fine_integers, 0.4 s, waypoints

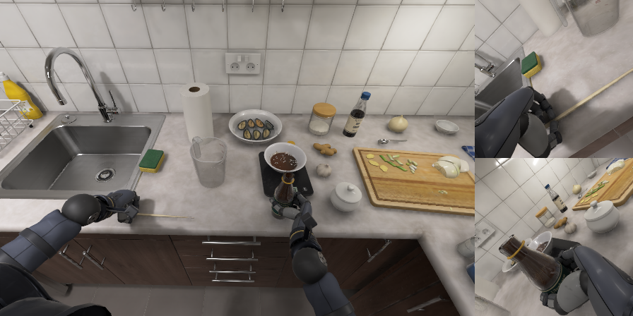R 543 25 72, 56 78 -28, 79 -60 -10, 43, tips 17 18 124, 21 74 126, 3 78 126, -13 81 122, -27 84 110. L 383 459 -2, 0 0 -100, -97 -25 0, 0, tips 17 -37 106, 19 -54 107, 6 -44 64, -10 -42 58, -22 -41 52. Base. Head 18 45. Camera 128 26 635, 67 22 -71, 32 -95 0
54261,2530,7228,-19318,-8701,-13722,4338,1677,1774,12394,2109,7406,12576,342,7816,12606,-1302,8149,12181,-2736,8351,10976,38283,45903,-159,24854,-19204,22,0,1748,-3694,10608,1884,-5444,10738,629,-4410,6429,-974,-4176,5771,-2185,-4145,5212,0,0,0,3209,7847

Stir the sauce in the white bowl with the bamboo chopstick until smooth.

54214,2526,7327,-19325,-8708,-13717,5406,1650,998,12400,2104,8150,12575,424,8517,12604,-1298,8873,12175,-2740,8853,10925,38351,45753,4230,24842,-19275,64,37,1803,-4027,10489,1985,-5097,10628,626,-4375,6453,-985,-4126,5822,-2143,-4111,5227,-1,0,-2,3204,7846
